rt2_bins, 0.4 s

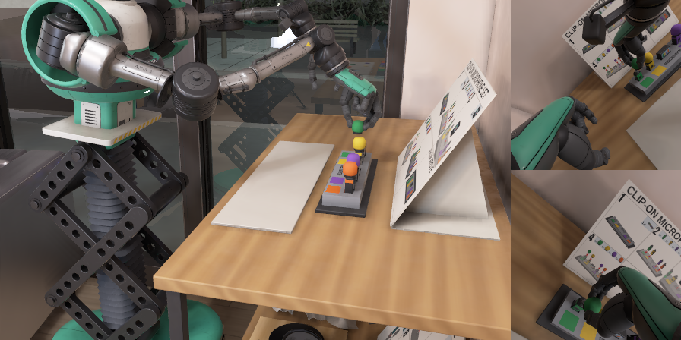R 625 68 975, -3 1 -100, 100 2 -3, 18, tips 16 29 124, 23 60 125, 7 64 125, -10 43 56, -22 41 51. L 514 257 1025, 0 0 -100, -98 17 0, 28, tips 15 -17 124, 15 -77 125, 7 -43 74, -10 -40 66, -22 -39 60. Base. Camera 742 -1196 1312, -27 90 -34, 96 28 -1

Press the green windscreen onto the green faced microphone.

0 130 132 126 128 128 128 245 127 123 131 128 131 130 128 130 129 128 128 128 128 129 127 128 128 128 128 128 128 180 128 128 128 128 128 128 128 128 128 128 128 128 128 128 128 128 128 128
